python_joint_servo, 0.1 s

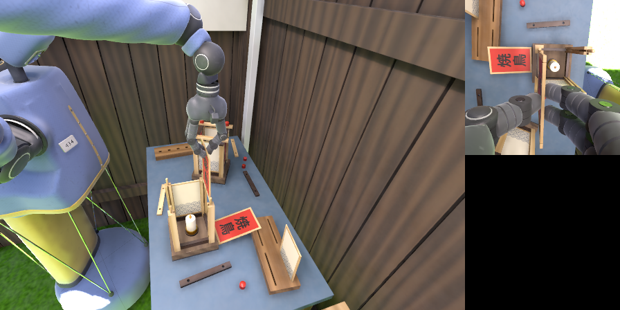R joints 149 28 -130 107 -72 48 -39, 677 -189 1210, -5 -2 -100, -96 -26 6, 0, tips 0 -11 176, 15 10 178, -15 11 178. Torso joints 591. Base. Camera 735 -776 1626, 4 80 -60, 100 -1 5
arm.servo_j([2.598, 0.486, -2.277, 1.861, -1.264, 0.836, -0.679])
arm.gripper.move(0.000)
arm.move_thumb(0.000, -0.011, 0.176)
arm.move_index(0.015, 0.010, 0.178)
arm.move_middle(-0.015, 0.011, 0.178)
torso.move(0.591)
base.move(0.000, 0.000, 0.000)

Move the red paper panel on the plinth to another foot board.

arm.servo_j([2.594, 0.487, -2.276, 1.864, -1.262, 0.831, -0.675])
arm.move_thumb(0.000, 0.000, 0.171)
arm.move_index(0.015, 0.000, 0.174)
arm.move_middle(-0.015, 0.003, 0.174)
